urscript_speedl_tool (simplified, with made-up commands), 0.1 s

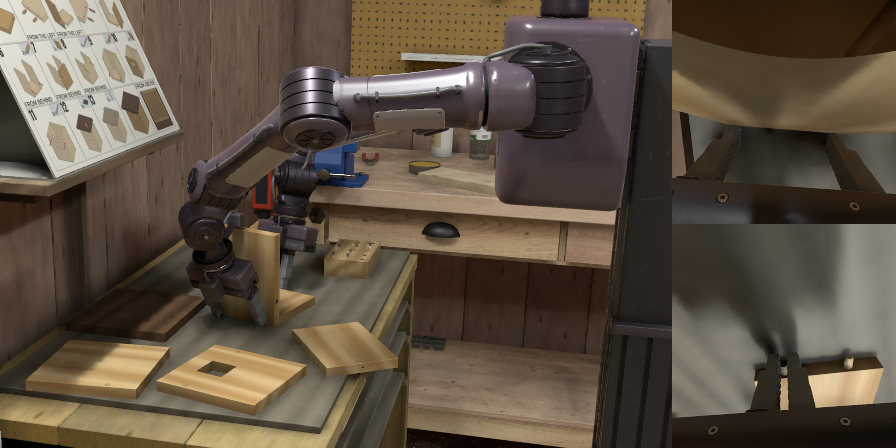R -96 567 1655, -14 96 -24, 85 0 -52, 6. L -157 567 1497, 24 88 41, 87 -1 -49, 80. Base. Camera 595, 1 26 97, 100 -2 0

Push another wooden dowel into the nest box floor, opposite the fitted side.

right: speedl(in_tool([0.024, -0.005, 0.003, 0.00, 0.00, 0.00]), a=5)
right: rq_move(255)
left: speedl(in_tool([-0.036, 0.006, -0.025, 0.00, 0.00, 0.00]), a=5)
left: rq_move(71)
set_base([0.000, 0.000, 0.00])
